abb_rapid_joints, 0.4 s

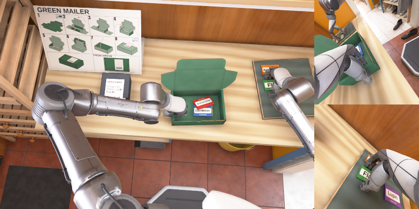R joints 23 38 -32 93 28 -59 28, 678 -305 23, 0 0 -100, 99 16 0, 58, tips 13 14 134, 24 87 136, 7 88 135, -11 89 131. L joints 67 53 -101 116 62 -28 1, 504 106 38, -1 9 -100, -10 99 9, 0, tips 17 -35 122, 20 -55 123, 7 -48 68, -11 -47 61. Torso joints 819. Base. Camera 128 144 1246, 33 3 -94, 7 -100 -1
T_ROB_R: MoveAbsJ [23.4,38.0,-31.7,93.0,27.7,-59.2,28.4], vmax, fine, tool0;
T_ROB_R: g_MoveTo 57.7;
T_ROB_R: Set_thumb [12.5,13.8,134.1];
T_ROB_R: Set_index [24.3,87.4,135.5];
T_ROB_R: Set_middle [6.7,88.1,134.8];
T_ROB_R: Set_ring [-11.2,88.7,131.4];
T_ROB_L: MoveAbsJ [66.5,53.2,-100.9,116.1,62.0,-28.1,1.3], vmax, fine, tool0;
T_ROB_L: g_MoveTo 0.4;
T_ROB_L: Set_thumb [17.2,-35.0,121.7];
T_ROB_L: Set_index [20.2,-54.9,122.6];
T_ROB_L: Set_middle [7.3,-48.4,67.7];
T_ROB_L: Set_ring [-10.7,-46.5,60.7];
Set_torso [818.6];
Set_base [0.0,0.0,0.0];

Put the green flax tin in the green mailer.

T_ROB_R: MoveAbsJ [23.4,37.8,-31.8,92.6,27.7,-59.0,28.2], vmax, fine, tool0;
T_ROB_R: g_MoveTo 40.6;
T_ROB_R: Set_thumb [13.5,18.6,134.1];
T_ROB_R: Set_index [25.3,82.2,135.5];
T_ROB_R: Set_middle [6.6,83.5,135.4];
T_ROB_R: Set_ring [-11.2,82.8,131.4];
T_ROB_L: MoveAbsJ [66.8,53.1,-101.0,116.0,62.2,-28.3,1.2], vmax, fine, tool0;
T_ROB_L: Set_thumb [16.1,-56.9,112.6];
T_ROB_L: Set_index [24.3,-34.7,108.2];
T_ROB_L: Set_middle [7.2,-48.4,67.6];
T_ROB_L: Set_ring [-10.7,-45.8,61.1];
